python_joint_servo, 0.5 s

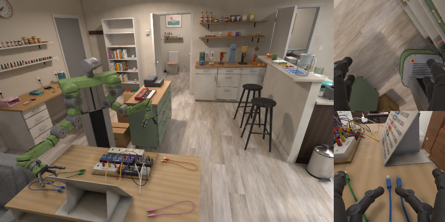R joints 57 17 53 19 102 -112 34, 556 -500 861, 74 53 -40, 59 -81 1, 126, tips 18 -83 143, 18 82 143, -18 18 146, -18 -18 147. L joints 34 -39 94 63 73 -163 129, 363 384 854, 0 0 -100, 0 -100 0, 126, tips 18 74 147, 18 -74 147, -18 -74 147, -18 74 147. Torso joints 608. Base. Camera 1777 -420 1775, -73 53 -43, 60 80 -4
right.servo_j([0.987, 0.292, 0.924, 0.328, 1.788, -1.946, 0.586])
right.gripper.move(0.126)
right.move_thumb(0.018, -0.083, 0.143)
right.move_index(0.018, 0.082, 0.143)
right.move_middle(-0.018, 0.018, 0.146)
right.move_ring(-0.018, -0.018, 0.147)
left.servo_j([0.587, -0.686, 1.636, 1.105, 1.274, -2.838, 2.257])
left.gripper.move(0.126)
left.move_thumb(0.018, 0.074, 0.147)
left.move_index(0.018, -0.074, 0.147)
left.move_middle(-0.018, -0.074, 0.147)
left.move_ring(-0.018, 0.074, 0.147)
torso.move(0.608)
base.move(0.000, 0.000, 0.000)

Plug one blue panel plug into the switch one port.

right.servo_j([0.962, 0.256, 0.922, 0.356, 1.753, -1.876, 0.563])
right.move_middle(-0.018, 0.019, 0.147)
right.move_ring(-0.018, -0.018, 0.146)
left.servo_j([0.588, -0.685, 1.635, 1.104, 1.274, -2.838, 2.257])
